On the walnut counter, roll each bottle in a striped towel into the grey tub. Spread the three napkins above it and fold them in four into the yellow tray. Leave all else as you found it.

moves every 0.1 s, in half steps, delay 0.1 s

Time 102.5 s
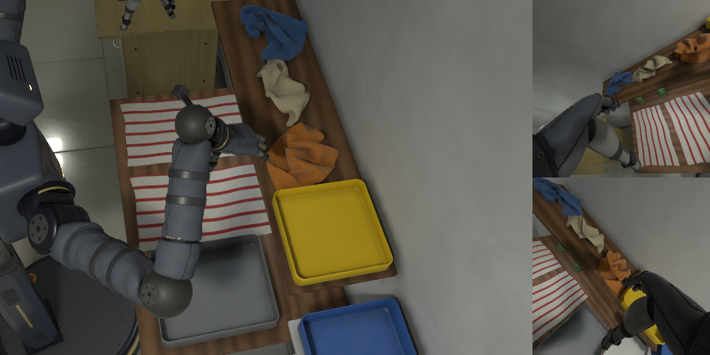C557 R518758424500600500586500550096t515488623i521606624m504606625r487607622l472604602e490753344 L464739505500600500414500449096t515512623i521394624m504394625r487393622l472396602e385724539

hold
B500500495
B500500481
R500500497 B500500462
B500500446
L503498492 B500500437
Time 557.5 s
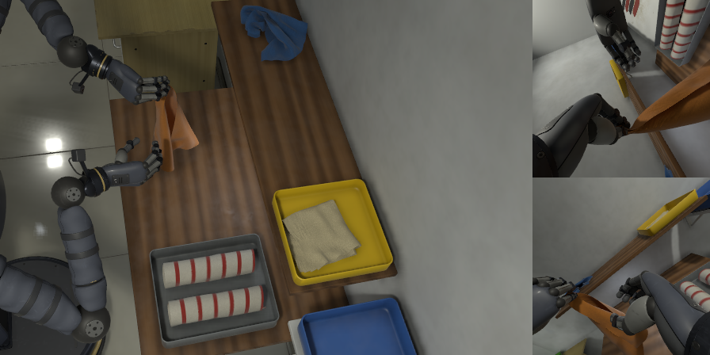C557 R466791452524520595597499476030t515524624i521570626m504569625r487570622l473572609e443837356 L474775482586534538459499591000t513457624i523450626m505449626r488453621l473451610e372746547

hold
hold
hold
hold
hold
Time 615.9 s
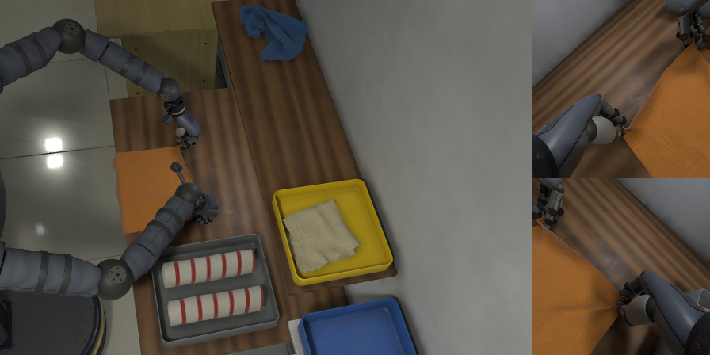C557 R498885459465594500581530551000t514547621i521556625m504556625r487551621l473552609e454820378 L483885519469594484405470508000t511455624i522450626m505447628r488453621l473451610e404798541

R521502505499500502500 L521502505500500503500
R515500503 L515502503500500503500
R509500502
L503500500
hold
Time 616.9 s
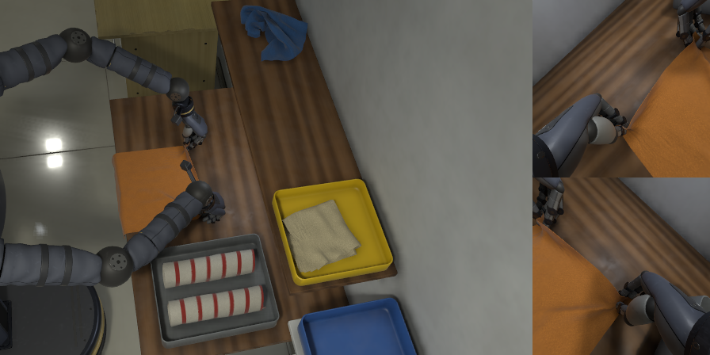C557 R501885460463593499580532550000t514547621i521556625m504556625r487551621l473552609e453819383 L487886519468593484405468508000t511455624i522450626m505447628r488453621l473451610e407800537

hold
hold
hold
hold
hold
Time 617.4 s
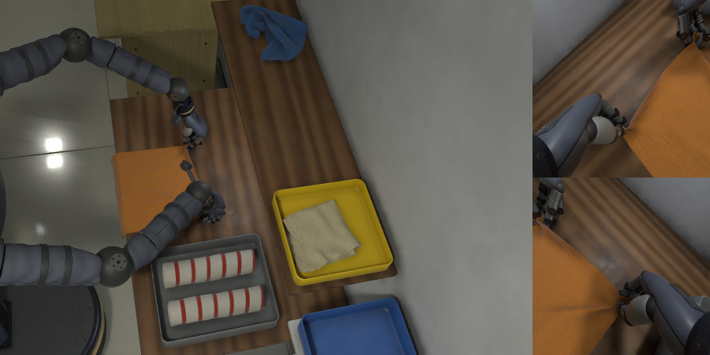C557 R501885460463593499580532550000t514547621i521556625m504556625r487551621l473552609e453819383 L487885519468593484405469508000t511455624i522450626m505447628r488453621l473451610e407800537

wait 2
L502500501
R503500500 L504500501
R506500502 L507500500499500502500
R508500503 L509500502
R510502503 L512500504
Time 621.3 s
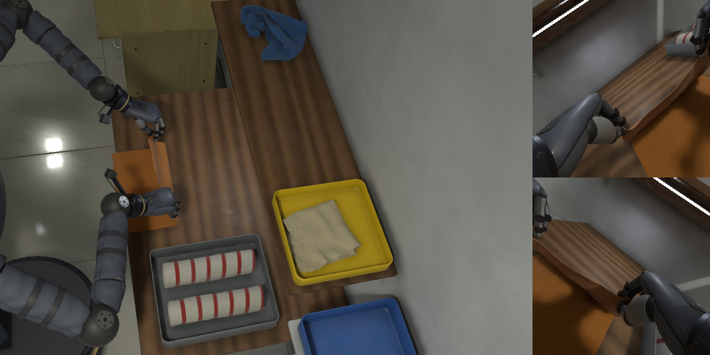C557 R474868453517596523586474543000t514547621i521555625m504555625r487551621l473552609e448828349 L459868513527596487404527499000t511455624i522450625m505448627r488453621l473451610e359797560

R451514489507502483500e478528486 L453514490501498481500
R452518487507502483500e474532488 L453516490501498481500
R454522488509502482500e471536489 L453520490501498481500
R456524490509502482500 L456524490501498478500
R458528489509502482500 L458528489501498478500
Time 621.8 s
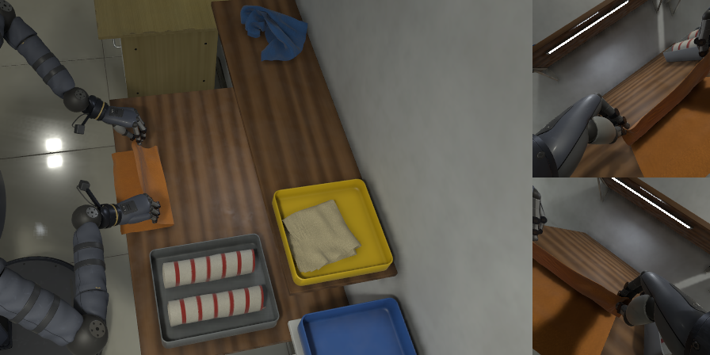C557 R462872450533590529581457539000t514547621i521555625m504555625r487551621l473552609e441836346 L447872511543590489410543497000t511455624i522450625m505448627r488453621l473451610e348802559

R461532489507502480500 L460532490501498478500
R463536490507502480500 L464534491501498478500
R466538492510502480500 L467538491501498478500e505528494
R470536493509502482500 L472536491501498478500
R478532493507502483500 L478532493501500481500
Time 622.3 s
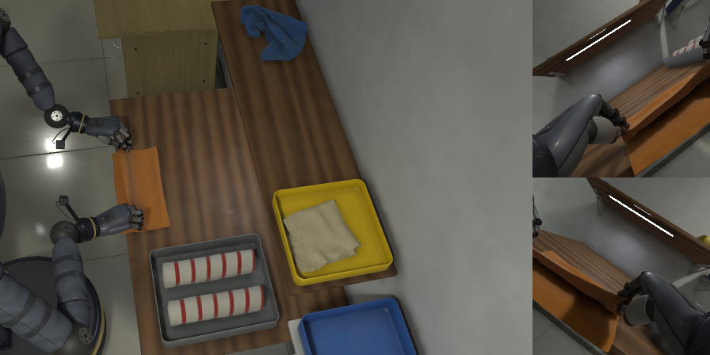C557 R453880447547581535574442534000t514547621i521555625m504555625r487551621l473552609e433844344 L438880509558581491419558496000t511455624i522450625m505448627r488453621l473451610e346807558

R485524497507502488500e486514505 L485524497502500487500
R491516498503500492500 L491516498502500491500
L496508499
R498502499501500498500
hold
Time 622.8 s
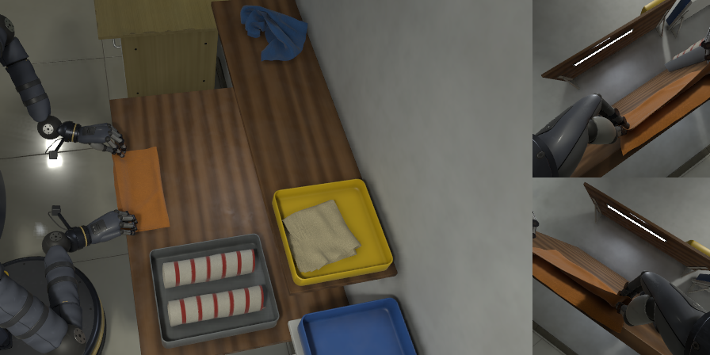C557 R450885447555574538568434531000t514547621i521555625m504555625r487551621l473552609e429848345 L435885508567574492426567496000t511455624i522450625m505448627r488453621l473451610e347812557

hold
hold
L500500500
R498502499 L497502500
R497504498 L494502498
R494504495 L492502497
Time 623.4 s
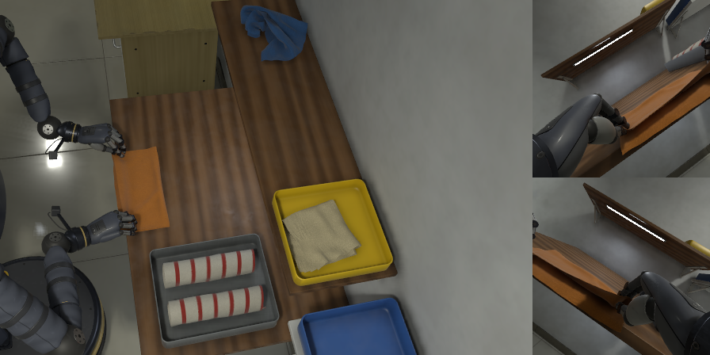C557 R449885446556574538568433531000t514547621i521555625m504555625r487551621l473552609e428848345 L434886508567574492426567496000t511455624i522450625m505448627r488453621l473451610e347812557

R495502496 L492502497500498500500
R496502499 L494502498
hold
R498500499
hold
L500500500
R500500500
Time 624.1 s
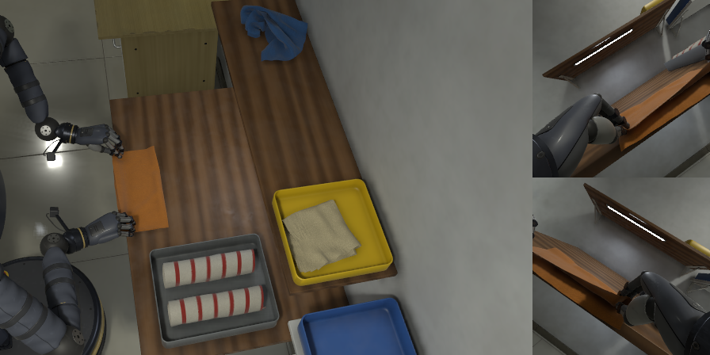C557 R448886446556574538568433531000t514547621i521555625m504555625r487551621l473552609e428849344 L433886507567574492426567496000t511455624i522450625m505448627r488453621l473451610e347813557

Rt503512495i499489496m500495498r500502500l500502500 L502500501t506480491i498511495m500507495r499497501l499498500
R502498501t502498501i500498499m500501500r500506500l500505500 L502498501t505494497i499503498m500502497r499495501l499495500
R504494501t501488503i500504500m500505500r501508500l500509500 L503496502t504510500i500489501m500494499r500488500l499488500
R504492501t501487503r500507500l499508500 L506494502t504506501i500496500m500498499r500494500l500495500
R506492502t501485502i499507500m500507500r500508500l500508500 L506492502t504514500i500488499m500491499r501492499l500493500
R506492502t500493501i500504500m500503500r500505500l500504500 L506492502t501506501i500496500m500496500r500496500
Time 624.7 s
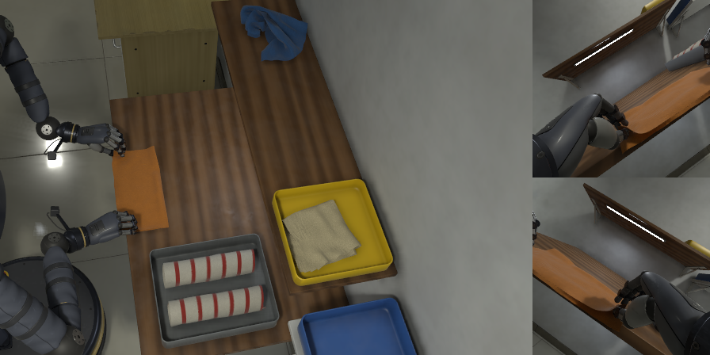C557 R449885446556574538568433531012t515533624i521560625m504561625r487560621l472563609e428848345 L434885508567574492426567496006t515464624i521443625m504443625r487443621l472442610e347812557

R504492501t500495500i500505500m500505500r500505500l500505500 L503494502500502500500t500508500i500492500m500492500r500491500l500491500
R500494500t500497500i500504500r500504500l500504500 L502496501i500496500m500496500r500494500
R494496498498500499500t500497500i500504500m500504500r500504500l500504500 L496496499500502500500t500505500i500495500m500494500r500494500l500493500
R488496496t500496500i500504500m500504500r500504500l500504500 L490496497501504498500t500503500m500497500l500497500
R484498495500500497500 L482498497502506497500t500504500i500496500m500496500r500496500l500497500
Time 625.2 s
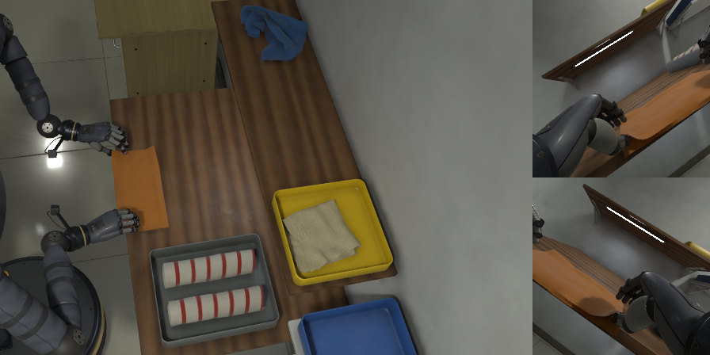C557 R449883446556574537568433531025t515527624i521567625m504567625r487568621l473569609e428848344 L434884508567574491426567497024t515473624i521434625m504433625r487433621l472431610e346811557

R482498494500500497500t500496500i500503500m500503500r500503500l500504500 L481498496502506497500m500497500r500497500l500497500
R482498494500500497500 L484498495501506498500t500503500i500497500m500497500r500497500l500497500
R482498494500500497500t500497500i500503500m500503500r500503500l500503500 L484496495501506498500t500504500i500497500m500497500r500497500l500496500
R482500494500500497500 L484498495502504497500t500503500
R484498495500500497500t500498500i500502500r500502500e499502502 L485498497502504497500i500498500m500498500r500498500
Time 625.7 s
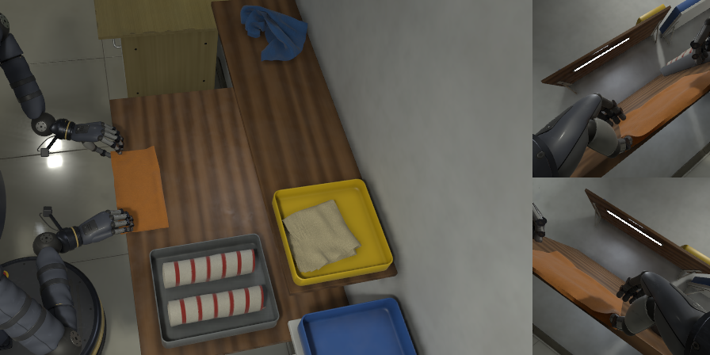C557 R444883445558573537566432531034t515523624i521571625m504571625r487572621l473574609e426850344 L429883507568572489428569502034t515478624i521429625m504429625r487429621l472426610e344809558

R488498496l500501500 L488498496t500501500
R492498497498500499500 L491498498500502500500
hold
hold
hold
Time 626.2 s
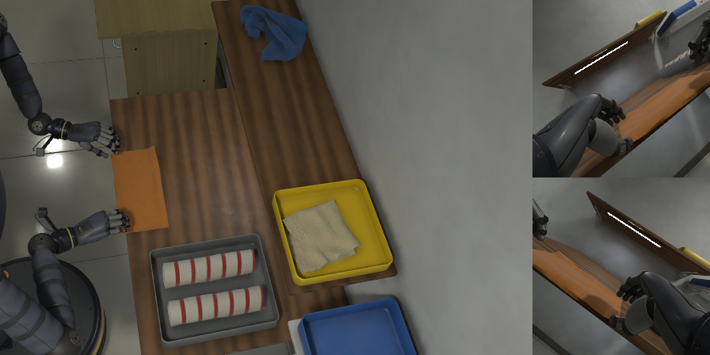C557 R442882444559572536565431532035t515521624i521572625m504572625r487573621l473575609e426850344 L427883506569572489428569504035t515478624i521428625m504428625r487427621l472426610e343808558

L497502500506502509500t500501500i500499500m500499500r500499500l500499500
L492502501511504518500t500502500i500498500m500498500r500498500l500498500
R500500500 L489502502513506522500
L490502500514508525500t500502500i500498500r500498500l500498500
L492500501515510526500i500499500m500499500
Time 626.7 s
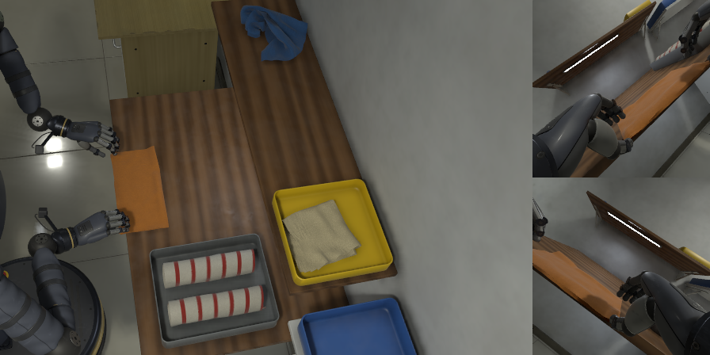C557 R442882444559572536565431532035t515521624i521572625m504572625r487573621l473575609e426850344 L425884507556582493419557513039t515480624i521426625m504426625r487425621l472423610e341803559

L493500500515514526500t500502500i500499500m500499500
L493502500515520526500r500499500
L493502500514524525500i500499500m500499500r500499500l500498500
L494502501509526522500i500499500m500499500r500499500
L496502502506528519500t501502500i500498500m500498500r500498500
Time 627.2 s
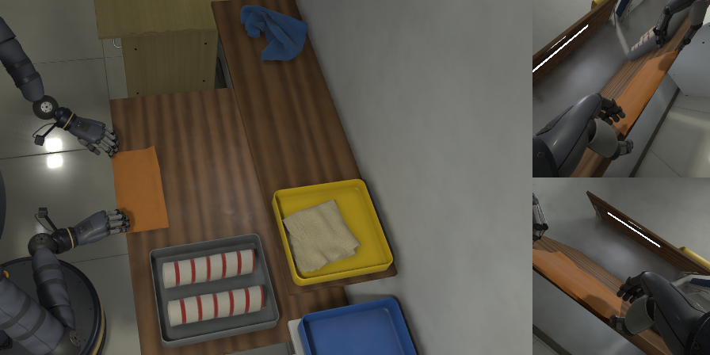C557 R442882444559572536565431532035t515521624i521572625m504572625r487573621l473575609e426850344 L422885507537593496413536532042t514482624i521425625m504425625r487424621l472422610e339798559

L498504503503530517500
L499504502499530512500t500502500i500498500m500498500l500499500
L500502500495526506500t500501500m500499500r500499500
L500502500494520505500
L499504502493516502500e494514495
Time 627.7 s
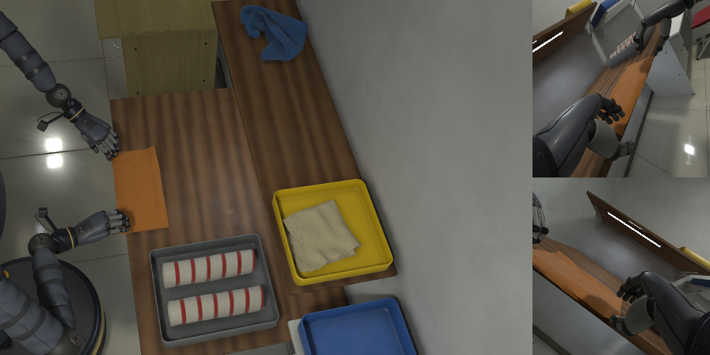C557 R442882444559572536565431532035t515521624i521572625m504572625r487573621l473575609e426850344 L421886507524596488421527555047t515484624i521422625m504422625r487422621l473420610e339796559

L499506502490518500500t500501500m500499500r500499500l500499500e486524495
L500508503485520497500
L504506505480520493500t500502500i500499500m500499500r500499500l500498500e489538492
L506502505477516488500r500499500
L505506504477512483500i500498500m500499500r500498500
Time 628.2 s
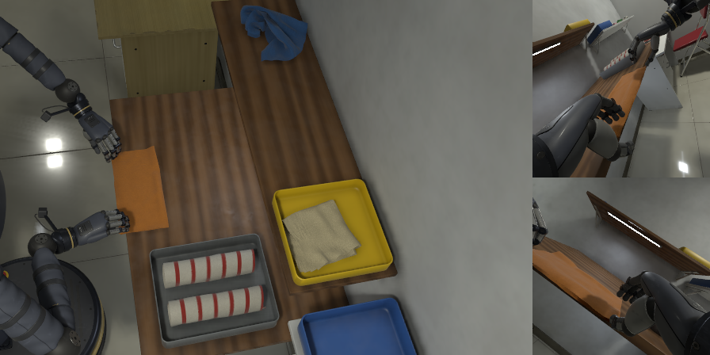C557 R442882444559572536565431532035t515521624i521572625m504572625r487573621l473575609e426850344 L422887507524593472431536563049t515485624i521422625m504421625r487421621l473419610e337802558

L506506502477508481500t500501500
L506506502478504479500t500502500i500498500m500498500l500499500
L507506500479500477500r500499500
L507508500482496477500i500498500m500498500r500499500l500498500
L507510500485492477500t500501500r500499500
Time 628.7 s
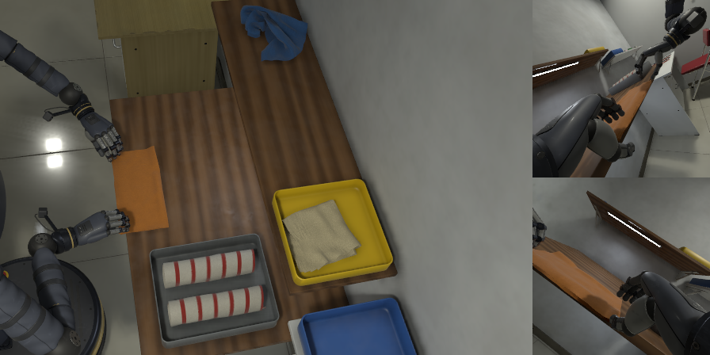C557 R442882444559572536565431532035t515521624i521572625m504572625r487573621l473575609e426850344 L424888507541578453444562554053t515487624i521419625m504419625r487419621l473417610e334816554

L508508499487490478500t500501500m500499500r500498500l500498500
L508508499490490480500t500501500m500499500
L508506499493494485500
L508502496
L512500494498504499500
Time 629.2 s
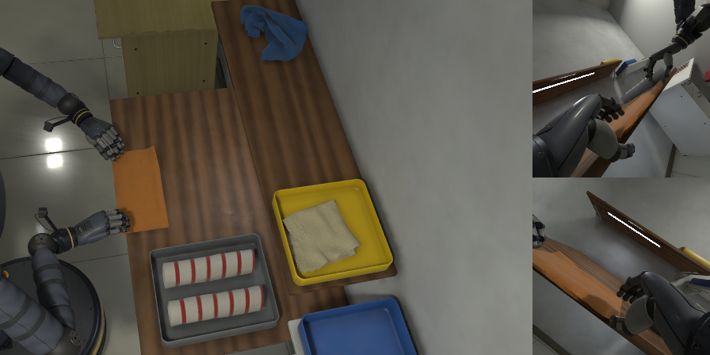C557 R442882444559572536565431532035t515521624i521572625m504572625r487573621l473575609e426850344 L427889507555567450451574545055t515488624i521418625m504418625r487417621l473415610e331824549

L516502492500508500500
L520502493500508500500
L520502493502508501500
L520498493502510501500t500499500i500501500m500501500r500501500l500501500
L516494495500510500500
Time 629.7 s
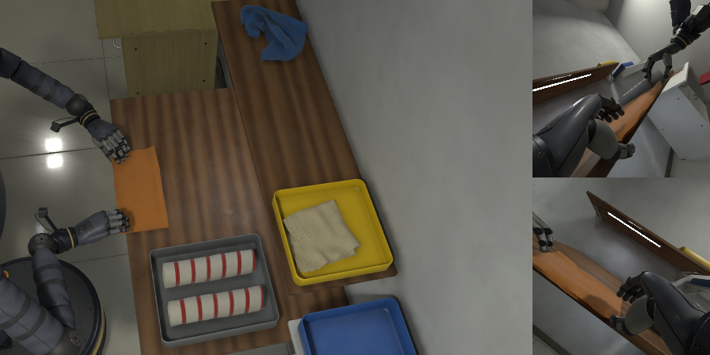C557 R442882444559572536565431532035t515521624i521572625m504572625r487573621l473575609e426850344 L432890504551567446454574549055t515488624i521418625m504418625r487417621l473415610e337828549

L510490497t500497500r500504500l500504500
L504486498500504500500t501489499i499506500m500503500r500506500l500506500
L502480501500506500500t501481497i499509499m500505499
L500480503t501472494i499514498m500508499r500504500l500504499
L500482503500504500500t499480496i500511498m500508499r500505500l500505500
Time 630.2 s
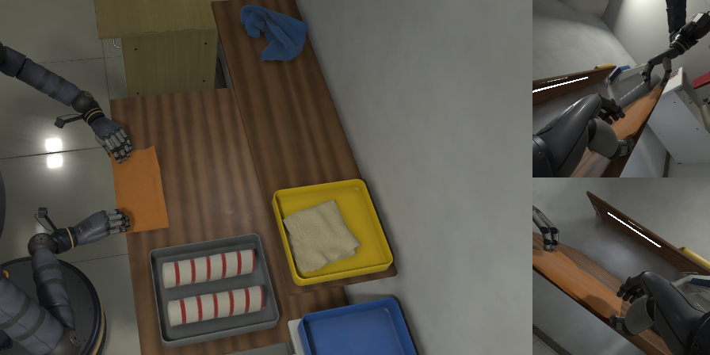C557 R442882444559572536565431532035t515521624i521572625m504572625r487573621l473575609e426850344 L432886504548567443457574551031t519472622i520429624m504424624r487424621l473422609e339826550

L503484502500504500500t498483495i500510498m500508499r500507500l500506500
L502488504500506500500t499498500i500504500r500508500l500507500
L500490503t498518505i501494502m500500501r500501500l500501500
L505492504500504500500t498518506m500499502r500499500l500499500
L512494504500504500500i500495501l500499500
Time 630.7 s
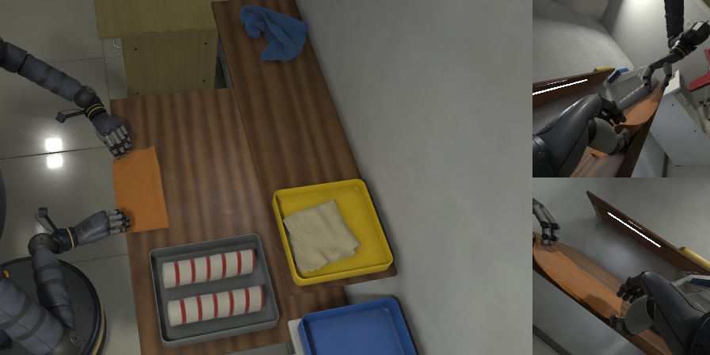C557 R442882444559572536565431532035t515521624i521572625m504572625r487573621l473575609e426850344 L433883505545567441459574553027t515472624i521431625m504430625r487430621l473428609e340824551

L516498505500504500500t500503501i500500501m500501501r500501500
L519502504500504500500m500501500r500501500
L521502505502504501500i500501500m500501500l500501500
L521500505
L521500505500502500500t500499500i500501500m500501500r500501500l500502500
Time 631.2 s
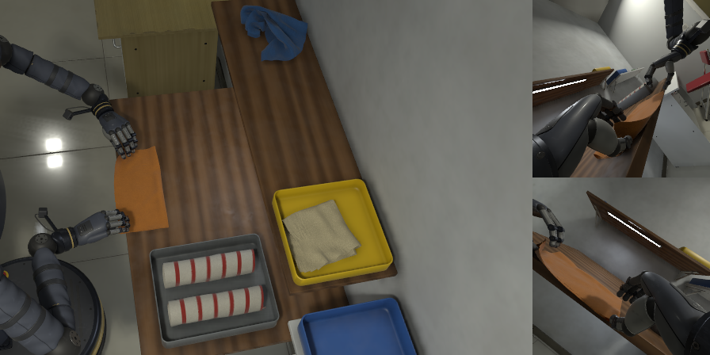C557 R442882444559572536565431532035t515521624i521572625m504572625r487573621l473575609e426850344 L437883506543568440461574555029t515476625i521431625m504431626r487430621l473428609e344826551

L519500504500504500500
L520500507502504501500t500499500i500501500m500501500r500501500
L518500506502504501500
L516502505
L512500504
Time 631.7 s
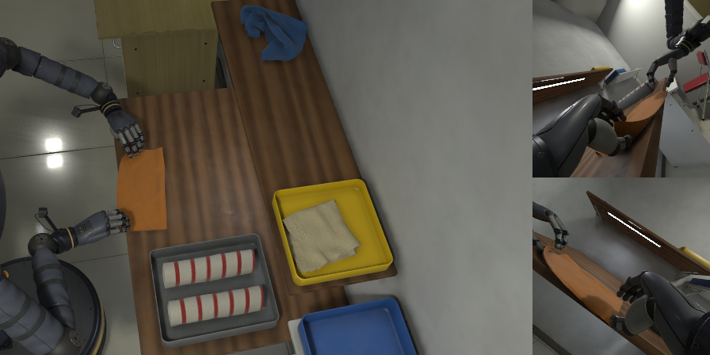C557 R442882444559572536565431532035t515521624i521572625m504572625r487573621l473575609e426850344 L443883508541568439462573557027t515474625i521432625m504432626r487431621l473430609e350829550

hold
L503500500
hold
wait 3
L497500500
L496500499
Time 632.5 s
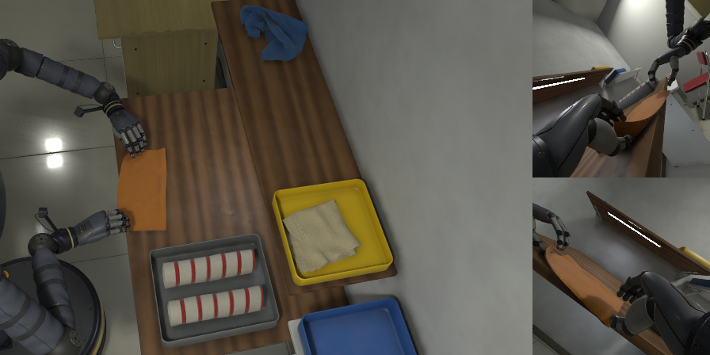C557 R442882444559572536565431532035t515521624i521572625m504572625r487573621l473575609e426850344 L444883508541568439462573557027t515474625i521432625m504432626r487432621l473430609e351829549

L493498500
L490498500500498500500
L486500499500496500500
L484500498500494500500
L484500498
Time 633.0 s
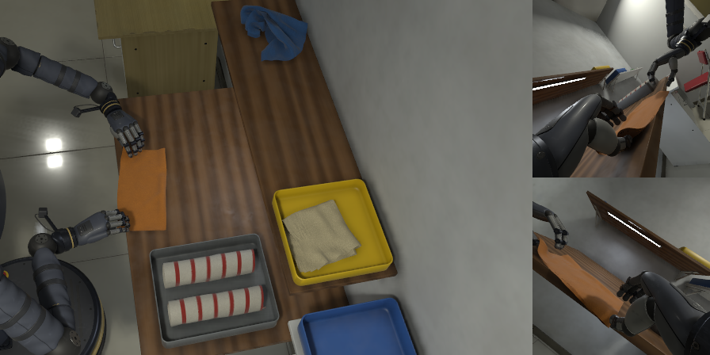C557 R442882444559572536565431532035t515521624i521572625m504572625r487573621l473575609e426850344 L441883508542568440461573556027t515474625i521432625m504432626r487432621l473430609e347827550

L484500498500496500500i500499500l499500500
L487500500501496498500
L488500499500496500500
L491500498
L494500498500498500500
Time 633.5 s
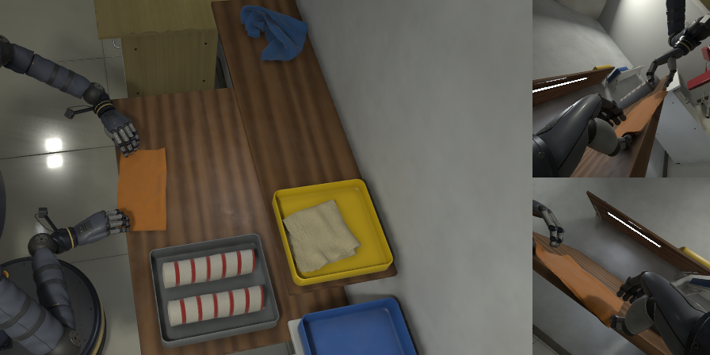C557 R442882444559572536565431532035t515521624i521572625m504572625r487573621l473575609e426850344 L438883508544568442459573555028t515474625i521432625m504432626r487432621l472430609e344826551

hold
hold
hold
L497500500500498500500t500501500m500499500r500499500l500499500
L493500500500492500500t500503500i500498500m500497500r500497500l500497500
L486500499500484500500
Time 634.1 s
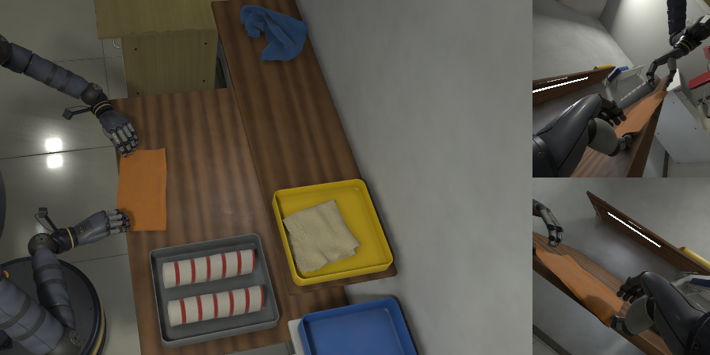C557 R442882444559572536565431532035t515521624i521572625m504572625r487573621l473575609e426850344 L437883508545568443458573554029t515475625i521431625m504431626r487431621l472429609e342825551

L481498499502478501500t500503500i500497500m500497500r500497500l500497500
L478498496502474501500t500503500i500497500m500498500r500497500l500497500
L476500495500470500500i500497500m500498500l500497500
L480504497500470500500t500503500i500497500m500497500r500497500l500497500
L486506499502470501500t500503500
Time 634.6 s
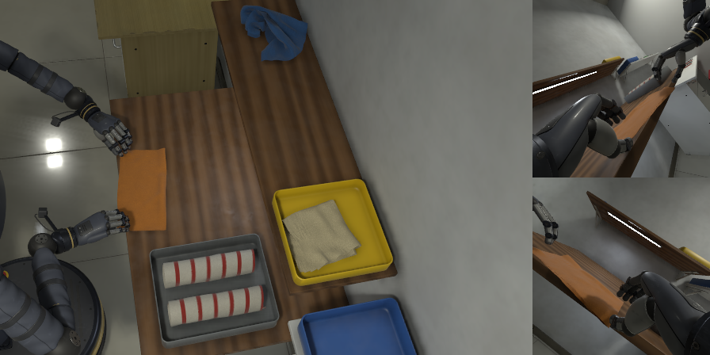C557 R442882444559572536565431532035t515521624i521572625m504572625r487573621l473575609e426850344 L432883507557569455446572543037t515479625i521427625m504427626r487426621l472424609e330822550

L492508501500472503500t500505500i500496500m500495500r500496500l500496500
L498510503499474502500t500503500i500498500m500497500r500498500l500497500
L502510504500474500500t500505500i500495500m500495500r500495500l500495500
L505512504500474500500t500503500i500497500m500498500r500497500l500497500
L504514505502474501500t500506500i500494500m500495500r500494500l500495500
